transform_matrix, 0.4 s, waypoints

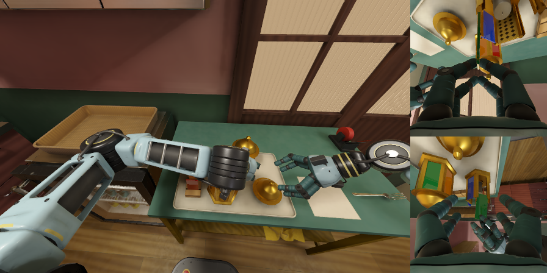R 375 -223 1016, 11 70 -71, -99 16 0, 69, tips 19 -43 131, 19 43 131, -19 43 131, -19 -43 131. L 399 -98 1035, 56 -33 -76, 50 86 -1, 0, tips 19 7 130, 19 -8 131, -19 -6 130, -19 5 130. Base. Camera 135 4 1411, 72 6 -70, 8 -100 0
right matrix: -0.112 -0.987 0.114 0.375 -0.697 0.160 0.699 -0.223 -0.708 -0.001 -0.706 1.016; gripper: 0.069; thumb: 0.019 -0.043 0.131; index: 0.019 0.043 0.131; middle: -0.019 0.043 0.131; ring: -0.019 -0.043 0.131
left matrix: -0.662 0.502 0.557 0.399 0.376 0.865 -0.333 -0.098 -0.649 -0.011 -0.761 1.035; gripper: 0.000; thumb: 0.019 0.007 0.130; index: 0.019 -0.008 0.131; middle: -0.019 -0.006 0.130; ring: -0.019 0.005 0.130
base: 0.000 0.000 0.000

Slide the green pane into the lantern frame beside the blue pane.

right matrix: -0.112 -0.987 0.114 0.375 -0.698 0.160 0.698 -0.222 -0.708 -0.001 -0.707 1.016; gripper: 0.070; index: 0.019 0.044 0.131
left matrix: -0.645 0.503 0.576 0.389 0.366 0.864 -0.345 -0.092 -0.671 -0.012 -0.741 0.981; thumb: 0.019 -0.002 0.126; index: 0.019 0.007 0.123; middle: -0.019 0.008 0.123; ring: -0.019 -0.009 0.123
